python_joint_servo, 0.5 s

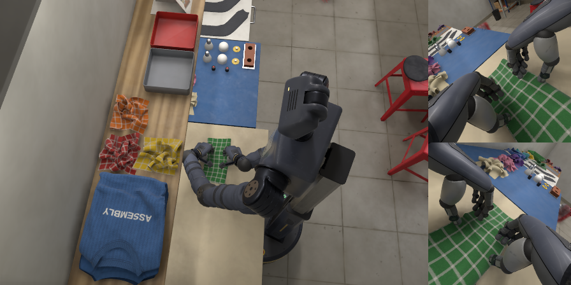R joints -14 2 -43 80 -52 -69 117, 307 -73 28, 17 9 -98, 63 -77 4, 30, tips 15 25 125, 20 71 126, 3 69 126, -14 72 122, -29 72 110. L joints 34 4 -74 41 93 -46 -77, 393 -44 28, -19 -4 -98, 1 100 -4, 34, tips 15 -22 125, 21 -72 125, 4 -71 125, -12 -72 122, -28 -74 110. Torso joints 931. Base. Camera 95 560 1784, 16 -36 -92, -90 -44 1
right.servo_j([-0.247, 0.036, -0.752, 1.388, -0.915, -1.201, 2.037])
right.gripper.move(0.030)
right.move_thumb(0.015, 0.025, 0.125)
right.move_index(0.020, 0.071, 0.126)
right.move_middle(0.003, 0.069, 0.126)
right.move_ring(-0.014, 0.072, 0.122)
right.move_little(-0.029, 0.072, 0.110)
left.servo_j([0.588, 0.074, -1.290, 0.718, 1.627, -0.798, -1.348])
left.gripper.move(0.034)
left.move_thumb(0.015, -0.022, 0.125)
left.move_index(0.021, -0.072, 0.125)
left.move_middle(0.004, -0.071, 0.125)
left.move_ring(-0.012, -0.072, 0.122)
left.move_little(-0.028, -0.074, 0.110)
torso.move(0.931)
base.move(0.000, 0.000, 0.000)

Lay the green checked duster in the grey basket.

right.servo_j([-0.242, 0.029, -0.772, 1.370, -0.948, -1.212, 2.031])
right.gripper.move(0.042)
right.move_thumb(0.015, 0.018, 0.124)
right.move_index(0.021, 0.075, 0.125)
right.move_middle(0.004, 0.076, 0.125)
right.move_ring(-0.012, 0.076, 0.121)
right.move_little(-0.028, 0.078, 0.109)
left.servo_j([0.577, 0.093, -1.274, 0.740, 1.641, -0.804, -1.394])
left.gripper.move(0.042)
left.move_thumb(0.015, -0.018, 0.125)
left.move_index(0.021, -0.075, 0.125)
left.move_middle(0.004, -0.075, 0.125)
left.move_ring(-0.013, -0.076, 0.122)
left.move_little(-0.028, -0.078, 0.109)
